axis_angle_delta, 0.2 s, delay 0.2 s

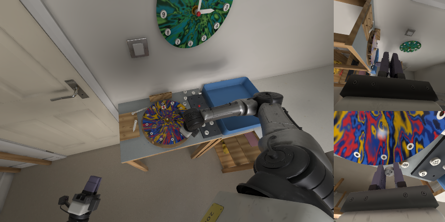R 301 -286 59, 0 0 -100, 3 -100 0, 22. L 418 163 118, 57 -82 2, -1 1 100, 8. Base. Head -43 59. Camera 209 -46 692, 37 -35 -86, -69 -73 0

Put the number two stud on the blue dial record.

right position: 7.5 -5.7 0.4; rotation: -0.06 -0.03 1.00 5.3; gripper: 0.0
left position: 0.0 0.0 0.0; gripper: 0.9
base: 0.0 0.0 0.0
head: -0.1 0.0
